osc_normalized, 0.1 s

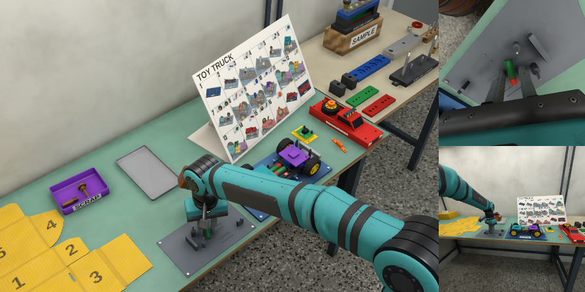R 618 174 20, 0 0 -100, 29 96 0, 26. Camera -89 504 1098, 64 -33 -70, -47 -88 -1

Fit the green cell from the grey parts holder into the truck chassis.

[0.001, -0.003, 0.003, 0.000, 0.000, 0.000, 0.86]
